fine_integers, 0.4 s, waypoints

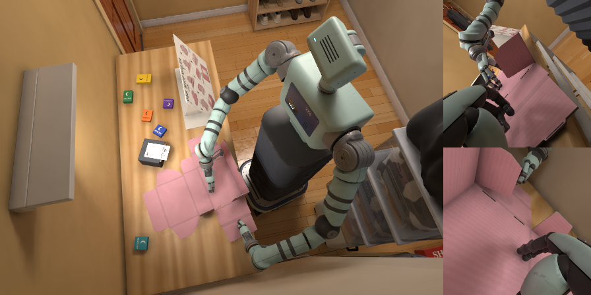R 465 -1 13, 2 2 -100, 33 94 3, 81, tips 13 -7 103, 18 89 104, 3 89 105. L 431 272 9, 8 -26 -96, -3 96 -26, 30, tips 13 -9 91, 13 -68 91, 5 -36 62. Base. Camera 539 344 1300, -14 -35 -93, -90 43 -2
46453,-70,1335,5252,30823,386,8060,1333,-688,10254,1783,8918,10421,329,8912,10547,43127,27202,888,-699,30361,-4052,3025,1331,-929,9122,1306,-6780,9117,494,-3647,6237,0,0,0

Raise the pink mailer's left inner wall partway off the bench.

46354,-201,105,5324,30931,18,8032,1634,-564,10278,1785,8896,10429,333,9112,10650,43258,26912,1663,-662,30477,-3382,2545,1309,-1376,8906,1304,-6793,9120,495,-3647,6271,16,-9,-1
